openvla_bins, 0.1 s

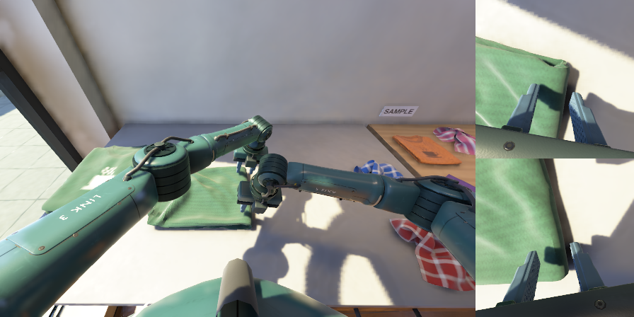R 40 154 557, -17 61 77, 98 13 11, 39. L 27 43 684, -17 62 77, 99 12 12, 38. Base. Head 0 41. Camera 1337, 0 -75 -66

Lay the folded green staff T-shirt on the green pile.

128 133 132 128 128 128 91 128 133 132 128 128 128 89 128 128 128 128 128
